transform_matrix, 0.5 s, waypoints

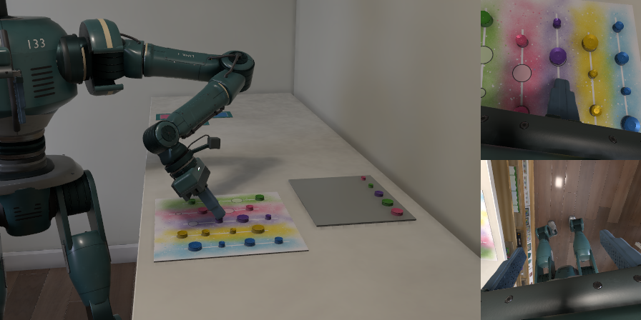R 347 -61 281, 0 0 -100, 0 -100 0, 110. L 374 370 26, 30 49 -81, 85 -52 0, 0. Base. Camera 1334 -53 510, -85 42 -33, 45 90 0
right matrix: 1.000 -0.001 0.001 0.347 -0.001 -1.000 0.001 -0.061 0.001 -0.001 -1.000 0.281; gripper: 0.110
left matrix: 0.420 0.855 0.304 0.374 0.698 -0.519 0.494 0.370 0.580 0.005 -0.815 0.026; gripper: 0.000
base: 0.000 0.000 0.000

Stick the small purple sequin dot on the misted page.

left matrix: 0.422 0.854 0.304 0.373 0.698 -0.520 0.492 0.375 0.578 0.004 -0.816 0.037
